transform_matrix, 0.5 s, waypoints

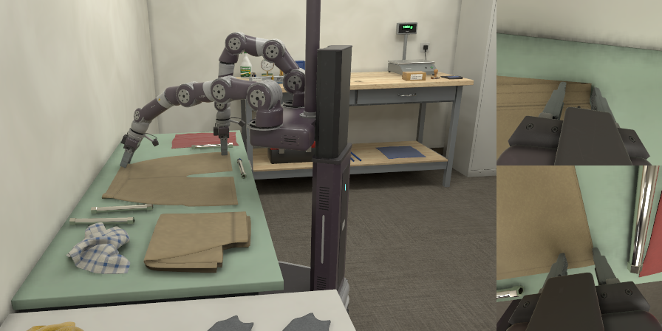R 388 -125 164, 1 0 -100, 47 -88 0, 50. L 718 178 168, 40 18 -90, 39 -92 -1, 50. Base. Camera -496 1636 759, 38 -87 -32, -92 -39 -2
right matrix: 0.881 0.472 0.008 0.388 0.472 -0.881 0.003 -0.125 0.009 0.001 -1.000 0.164; gripper: 0.050
left matrix: 0.831 0.388 0.398 0.718 0.345 -0.922 0.178 0.178 0.436 -0.011 -0.900 0.168; gripper: 0.050
base: 0.000 0.000 0.000

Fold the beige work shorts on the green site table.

right matrix: 0.882 0.472 0.010 0.386 0.472 -0.882 -0.003 -0.120 0.008 0.007 -1.000 0.161; gripper: 0.036
left matrix: 0.832 0.387 0.397 0.715 0.349 -0.922 0.167 0.182 0.431 0.000 -0.902 0.164; gripper: 0.035
